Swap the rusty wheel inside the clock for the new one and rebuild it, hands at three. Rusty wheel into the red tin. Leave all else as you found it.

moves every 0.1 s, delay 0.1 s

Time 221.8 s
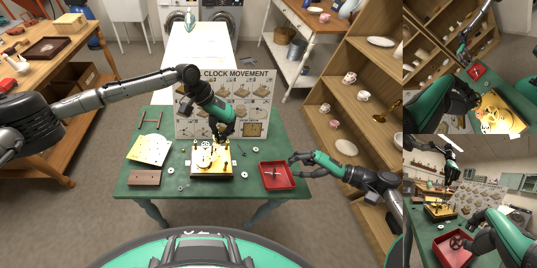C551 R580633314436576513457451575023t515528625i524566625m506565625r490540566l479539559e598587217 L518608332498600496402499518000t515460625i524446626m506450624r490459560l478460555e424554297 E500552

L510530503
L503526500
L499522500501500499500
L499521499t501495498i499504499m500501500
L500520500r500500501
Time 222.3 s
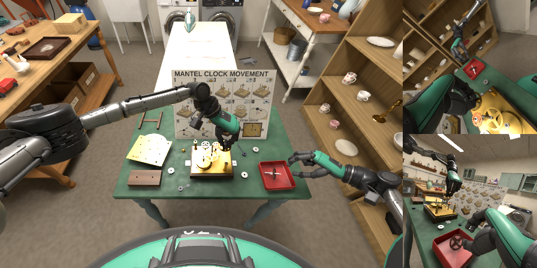C551 R581633314436576513457451575023t515528625i524566625m506565625r490540566l479539559e598587217 L521622333499600496402499519000t515460625i524446626m506450624r490459559l479460554e430560296 E500552

L500518500l500500501
L500512500
hold
hold
hold
hold
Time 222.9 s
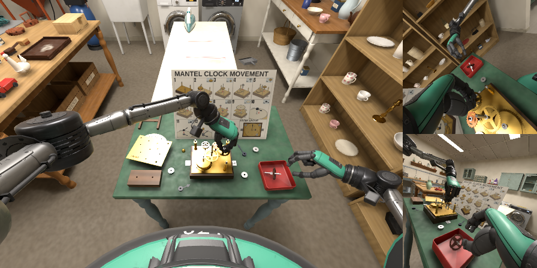C551 R581634314436576513457451575023t515528625i524566625m506565625r490540566l479539559e598587217 L521627332499600496402499519000t515460625i524446626m507450624r490459560l478460555e431562295 E500552

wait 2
L499503501495500498500
L499507503491500496500
L499510503489500495500
L499510503490500495500
L499507501493500497500
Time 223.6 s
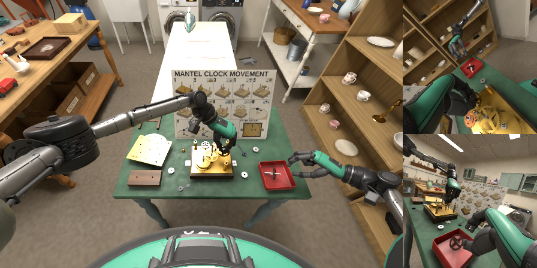C551 R581634314436576513457451575023t515528625i524566625m506565625r490540566l479539559e598587217 L520630333505598483402508518000t515460625i524446626m507450624r490459560l478460555e435566294 E500552

L499502500
L497499502
L494499504
L492500504
L493500504502500501500
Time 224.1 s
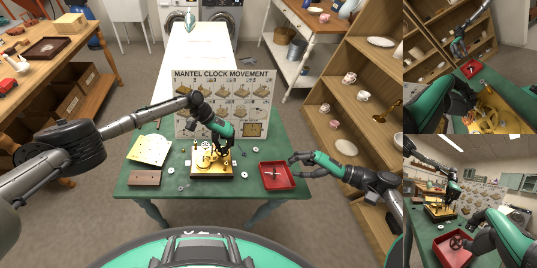C551 R581634314436576513457451575023t515528625i524566625m506565625r490540566l479539559e598587217 L519631334506598481402509518000t515460625i524446626m507450624r490459560l478460555e436566294 E500552

L496500501509500504500e487493502
L499500498515500507500
L500501496512500506500
L500503498
hold
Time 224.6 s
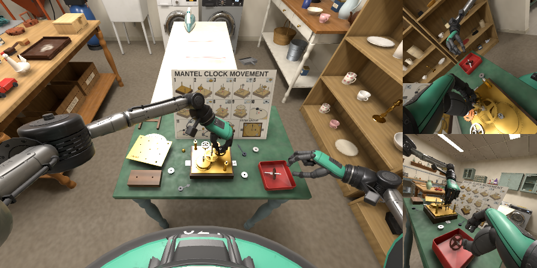C551 R581633315436576513457450575023t515528625i524566625m506565625r490540566l479539559e598587218 L517631335498600496402499519000t515460625i524446626m507450624r490459560l478460555e431563295 E500552

L499503501500500500500t502494498i499505498
Lt502493498m499502499
Lr500499499l501500499
hold
Li498505498
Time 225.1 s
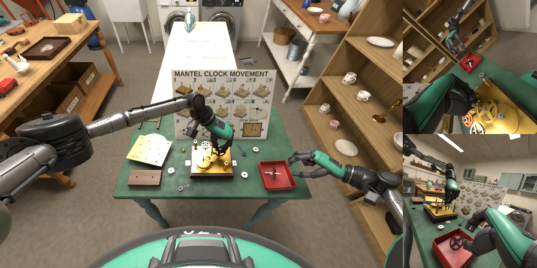C551 R581633315436576513457450575023t515528625i524566625m506565625r490540566l479539559e598587218 L517631335499600496402499519000t516460624i524446626m506451624r490458560l479460554e431563295 E500552

Lt501494498m501500500
L499501500
L499498500
L500497500
L500498498t501495499i499504498
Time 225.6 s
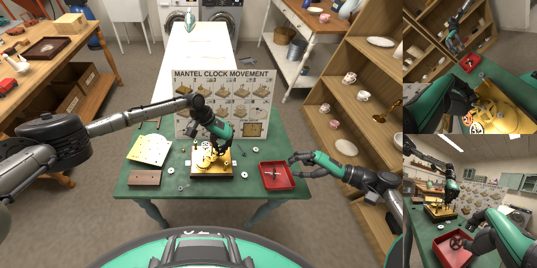C551 R581634314436576513457451575023t515528625i524566625m506565625r490540566l479539559e598587217 L517630335498600496402499519000t516460624i524446626m507450624r490458559l479460554e430563294 E500552

L500502497
L500504498i499504499r500500501l500500501
L500504500
hold
Lm499501500
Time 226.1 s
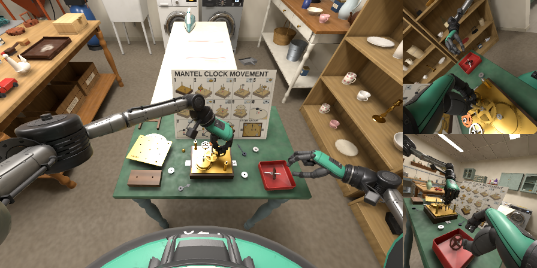C551 R581633315436576513457450575023t515528625i524566625m506565625r490540566l479539559e598587218 L517631334499600496402499519000t516460625i524447626m507450624r490458560l479460555e430563295 E500552

Lt501494498i499504498
Lt501493498r500500499l500500499
hold
hold
L500500499
L500497500
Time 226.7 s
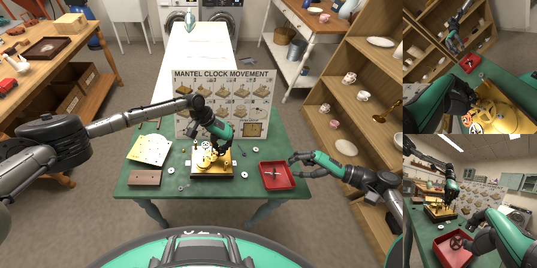C551 R581633315436576513457450575023t515528625i524566625m506565625r490540566l479539559e598587218 L517631334499600496402499519000t515460625i524446625m506451624r490458559l478460554e430563295 E500552

L501498500
L502500501t501496499i499504499
L502503500
L501503500r500500501l501500501
L500503500
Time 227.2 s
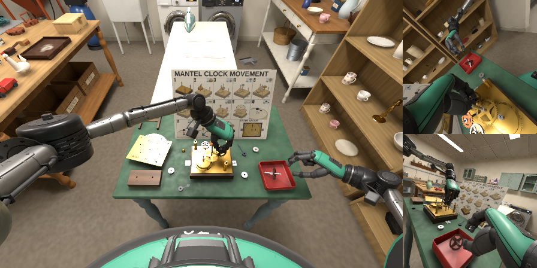C551 R581633314436576513457451575023t515528625i524566625m506565625r490540566l479539559e598587217 L518631334498600496402499519000t515460625i524446626m506451624r490458559l478460554e431563294 E500552

Lt501495498
L499503500t501494498i499504499m500501499
Lr500500499l500500499
L499503500
hold
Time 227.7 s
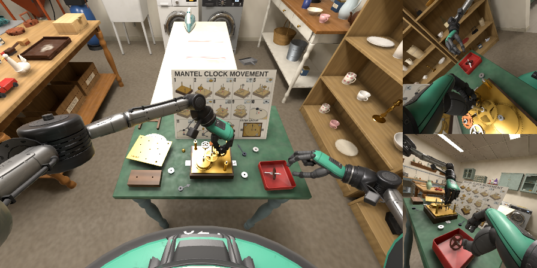C551 R581634314436576513457450575023t515528625i524566625m506565625r490540566l479539559e598587218 L518631334499600496402499519000t515460625i524447626m506451624r490458560l479460554e431563295 E500552

hold
L499500500
L499497500
L497497501
L496499501t501495499
L497503500
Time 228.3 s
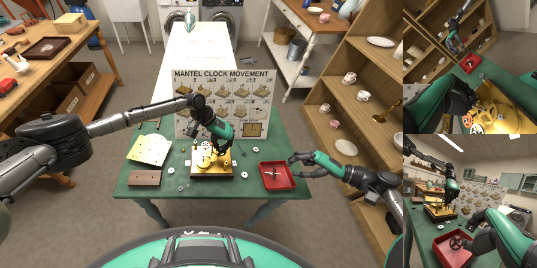C551 R581634314436576513457451575023t515528625i524566625m506565625r490540566l479539559e598587217 L517630334498600496402499519000t515460625i524446626m506451624r490458559l479460554e430563294 E500552

L499505500r499500501l500500501
hold
hold
Lt502494498
Li499505498r500500499l500500499
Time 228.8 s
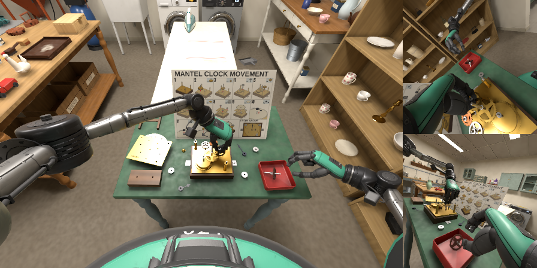C551 R581633315436576513457450575023t515528625i524566625m506565625r490540566l479539559e598587218 L517631335499600496402499518000t515460625i524447626m506451624r490458560l478460555e430564294 E500552

hold
hold
L499500499
L500497500t500493498i499503499m500500501
L501497501
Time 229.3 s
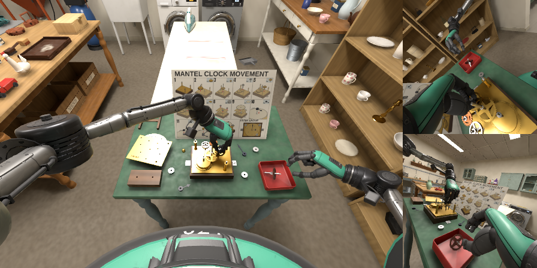C551 R581633314436576513457451575023t515528625i524566625m506565625r490540566l479539559e598587217 L517631334498600496402499519000t515460625i525447626m506451624r490459559l478460554e430563294 E500552

L503499503t500495498m500499500
L502503502i499503499
L501504500r500500501l501500501
L500504500
L499503500
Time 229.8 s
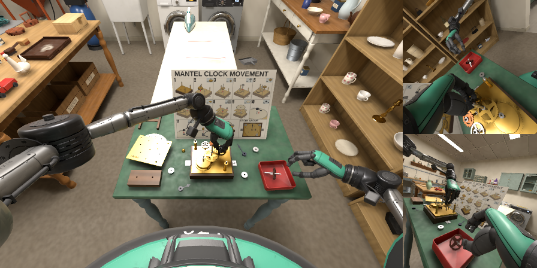C551 R581633314436576513457450575023t515528625i524566625m506565625r490540566l479539559e598587217 L518631335499600496402499519000t515459624i525447626m506450624r490459560l478460554e431564294 E500552

Lt501494499
Lm500501500r500500499l500500499
Lt501494498
hold
hold
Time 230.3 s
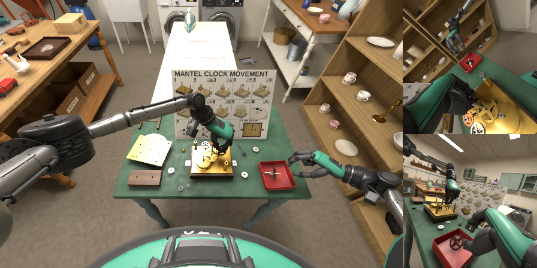C551 R581633314436576513457451575023t515528624i524566625m506565625r490540566l479539559e598587218 L518631335499600496402499519000t515459624i525446626m506450624r490459560l478460554e431564294 E500552

L499500500
L499497500
L499497498
L499498496t501496499
L499500495
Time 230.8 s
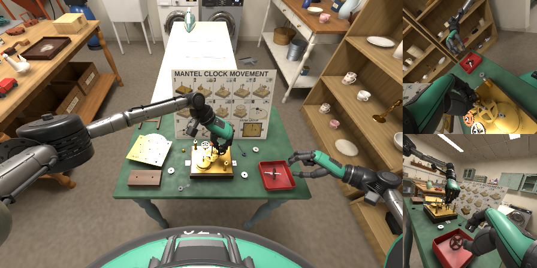C551 R581634314436576513457451575023t515528625i524566625m506565625r490540566l479539559e598587217 L517630334498600496402499519000t515459624i525446626m506450624r490459559l478460554e430563294 E500552

L500501496r500500501l501500501
L500503498
L500505500e500499500
hold
L499503500
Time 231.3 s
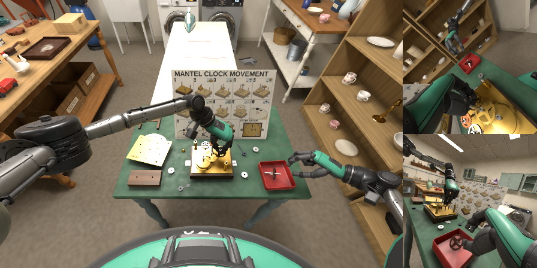C551 R581633315436576513457450575023t515528625i524566625m506565625r490540566l479539559e598587218 L517631334499600496402499519000t515459624i525447626m506450624r490459560l479460555e430563295 E500552

Lt501494499
Lt501494498r500500499l500500499
hold
Ll500499499
hold
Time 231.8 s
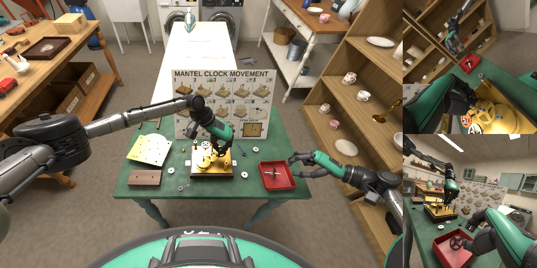C551 R581633314436576513457450575023t515528625i524566625m506565625r490540566l479539559e598587218 L517631334499600496402499519000t515459624i525446626m506450624r490459560l478460554e430563295 E500552

L499502500
L499498500
L500497502
L502497504t501495499
L503501504
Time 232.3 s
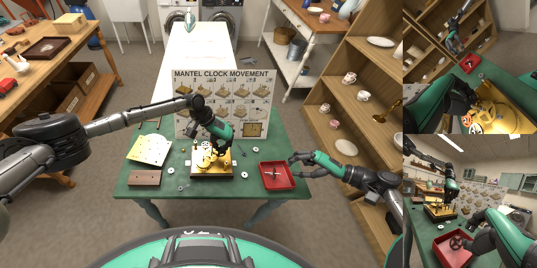C551 R581633314436576513457451575023t515528625i524566625m506565625r490540566l479539559e598587217 L517630334498600496402499519000t515459624i525446626m506450624r490459560l478459554e430563294 E500552

L502504502l501501501
L501505500r500500501
hold
hold
Lt501494498r500500499
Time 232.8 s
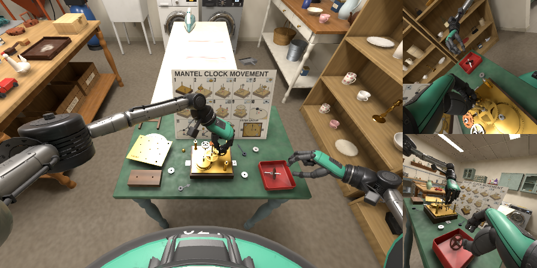C551 R581633315436576513457450575023t515528625i524566625m506565625r490540566l479539559e598587218 L518631335499600496402499519000t515459625i525446626m506450624r490459560l479460555e432563295 E500552

Ll500499499
hold
hold
L499500500
L499497500
L497497501
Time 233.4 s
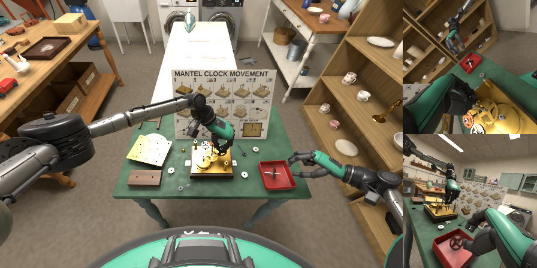C551 R581633314436576513457450575023t515528625i524566625m506565625r490540566l479539559e598587217 L518631335498600496402499519000t515459624i525446626m506450624r490459559l479459554e431563295 E500552

L496499501t501496499
L497503500
L499505500r500500501l500500501
hold
hold
